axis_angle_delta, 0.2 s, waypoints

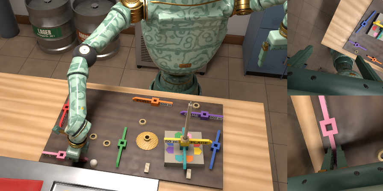R 587 -507 811, -6 -20 -98, -97 25 0, 9. L 481 240 1153, 0 0 -100, 0 -100 0, 110. Base. Camera 1270 -294 1890, -67 6 -74, 9 100 -1

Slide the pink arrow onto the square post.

right position: 0.0 0.3 2.1; rotation: 0.01 0.04 1.00 1.0; gripper: 0.0
left position: 0.0 0.0 0.0
base: 0.0 0.0 0.0
